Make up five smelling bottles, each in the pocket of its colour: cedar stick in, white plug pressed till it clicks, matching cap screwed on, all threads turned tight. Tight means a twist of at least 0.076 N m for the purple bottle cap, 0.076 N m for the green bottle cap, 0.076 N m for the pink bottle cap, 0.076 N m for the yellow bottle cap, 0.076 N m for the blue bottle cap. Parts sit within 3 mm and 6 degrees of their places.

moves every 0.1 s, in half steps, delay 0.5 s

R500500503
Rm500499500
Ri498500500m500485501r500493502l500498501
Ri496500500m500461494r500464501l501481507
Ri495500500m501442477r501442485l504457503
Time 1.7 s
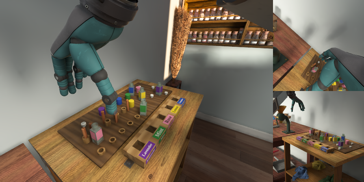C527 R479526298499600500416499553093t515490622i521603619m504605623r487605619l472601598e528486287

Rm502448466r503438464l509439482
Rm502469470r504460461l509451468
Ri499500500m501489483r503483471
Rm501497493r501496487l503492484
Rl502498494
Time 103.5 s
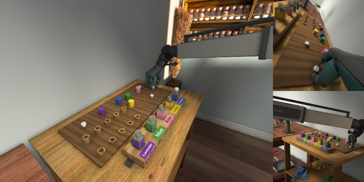C527 R528585432500600500411500455009t515526622i516564622m506536587r492531578l482532570e565531427

Rt500505500i500499500
Rt500505500i500496499
Rt500506500
Rt500504499i500498500
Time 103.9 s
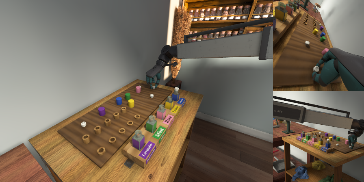C527 R528585432500600500411500455005t515529622i516562622m506536587r492531578l482532570e565531427

Rt501509497i501494499m500499498r500500497l501500498
Rt501513495i502489498m500498496r500499496l502499496
Ri502488497m500498496r500499496
R499500498t501513496i502487497m500498496r500499496l502499496
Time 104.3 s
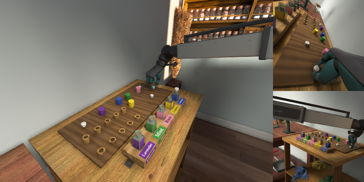C527 R528585432500600500411500455003t515531623i516562622m506536587r492531578l482532570e565530427

R499490496499498498500m500498496r500499496l501499496
R502476489499492498500t501511496i501490497m500499496r500499496l501499496
R504466465500482500500t501508498i501494499m500499496r500499496l501499496
R508462440500472500500t501507497i501496499m500499496r500499496l501500498
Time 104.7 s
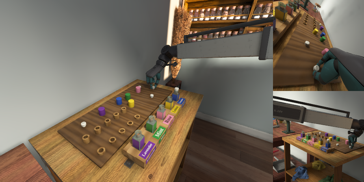C527 R528585432500600500411500455000t515533622i516562622m507535583r492531575l483531567e565531427

R512462425500466500500t501508497r500500496l500501499
R511466420498464501500t501510497i501494499m500500497
R514470416498464501500t501511497i501492498m500500497r500500497l500501499
R512472415499464498500i501490498m500500497r500500496l501500498
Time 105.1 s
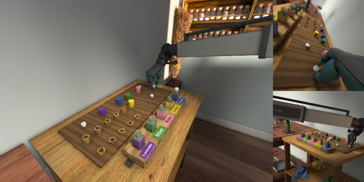C527 R529581428500600500414500449000t515532622i516561622m507533579r492529571l484530562e564526425

R512472415499464498500t501512496i501488497m500500497
R514470416499464498500t501513496i501487497m500500497r500500496l501500498
R512472415499464498500m500500497
R512474415497464500500
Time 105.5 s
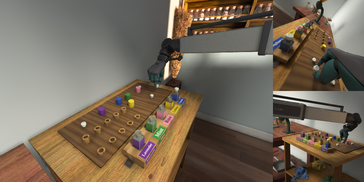C527 R532573411499600500430500429000t515533622i516562622m507533575r492529568l483531560e563520414

R512476415497464500500t502514495r499500498
R512482417499464498500
R510496431499470498500
R506510451497478500500
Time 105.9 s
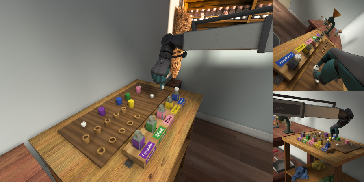C527 R535567393500600501452501412000t515533622i516561622m507533571r492529565l483531557e561514399

R503510473497488500500t501512496i501491498
R500504493500496500500t501508497i501495499l500500501
Rt501507497i501496499m500500503r500501500l500500503
Rm500500504r500501501l501500504
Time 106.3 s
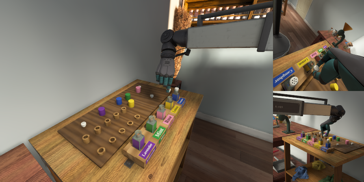C527 R538564375500600501475501403000t515533622i516561622m507533570r492529565l483531557e558511385

Rt501507498m500500504r500501502l501500504
R498502501502500499500m500501503l501500504
R497506500506500498500
R497510500
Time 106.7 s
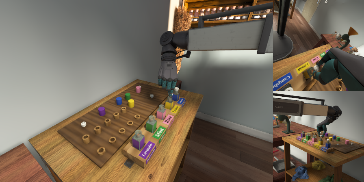C527 R538565372500600500481500402000t515533622i516562622m507533571r492529565l483531557e557512382

R500514500
R500512503
R500508503
hold
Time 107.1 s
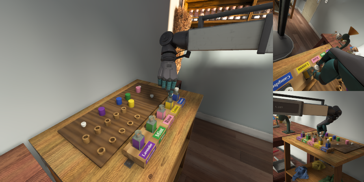C527 R538566372501600502481502402000t516534622i516563622m507533575r492530568l483530561e557512381

R500502500
hold
hold
Rt500504499i500495499m500500501r499500500
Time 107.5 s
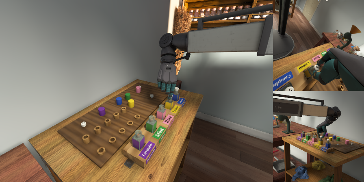C527 R538568372501600503481503402000t516533622i516563622m507533576r492530568l483530561e557514381

R498500501500498500500t500501500i500498500m500500501r499500500l500500501
Rt500499500i500501500m500500499r500500499l500500499
Rm500500499r500500499l500500499
Rt500499500i500501500l501500500
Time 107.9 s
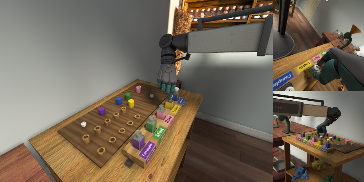C527 R538568372501600503481503402000t516533622i516563622m507533576r492530568l483530561e557514381

Rt500499500i500501500
Rt500497500i500503500
R499484506500504500500t500491499i500508500m500501504r500500503l500500502
R495462514500510500500t500489500i500511501m500501503r500500505l500501505
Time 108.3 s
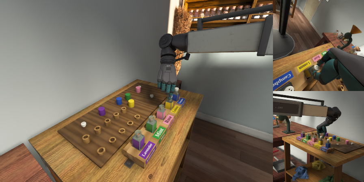C527 R538568372501600503481503402002t515532622i516564623m507533575r492530568l482530560e556514381

R486466535500520500500m500501503r500501507
R474486560498528501500i499504500m500501503r500500505
R468504575497534500500r499501503l500501502
R466512576497536500500m500501503r499501502l500501505
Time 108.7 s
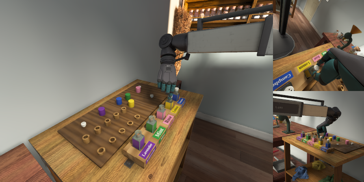C527 R537567372501600503480503402007t515529622i516567623m507534576r492530569l483530561e556513381

R466520576498536501500m500501503
R468526575501536502500m500501503r500501501l500501502
R470536568501536502500l500501502
R475548558500534503500m499501502
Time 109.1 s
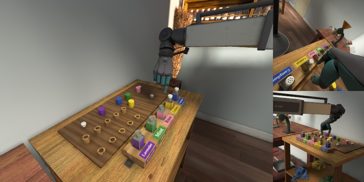C527 R533563383502600502462502408020t515520622i515575623m507535580r492530576l483531565e556510392

R483556542500530503500m499500502
R489556523501526502500
R496540508501516502500m500500502
hold
